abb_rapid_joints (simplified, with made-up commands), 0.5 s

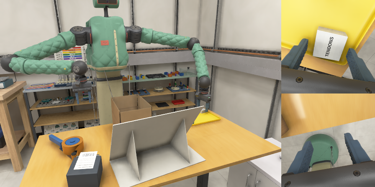R joints 58 58 -74 122 69 -89 62, 622 -259 202, 0 0 -100, 0 -100 0, 60. L joints 60 73 -92 95 77 -60 -55, 651 596 31, 0 0 -100, -99 -16 0, 73. Torso joints 828. Base. Camera 1733 -238 570, -91 29 -30, 31 95 -3
T_ROB_R: MoveAbsJ [57.6,57.9,-73.6,121.6,69.3,-88.9,61.6], v10, fine, tool0;
T_ROB_R: g_MoveTo 59.7;
T_ROB_L: MoveAbsJ [60.2,72.6,-92.3,94.7,77.0,-60.2,-55.2], v10, fine, tool0;
T_ROB_L: g_MoveTo 72.8;
Set_torso [828.4];
Set_base [0.0,0.0,0.0];

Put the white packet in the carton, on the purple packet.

T_ROB_L: MoveAbsJ [60.2,72.6,-92.3,94.6,77.1,-60.2,-55.4], v10, fine, tool0;
T_ROB_L: g_MoveTo 11.4;
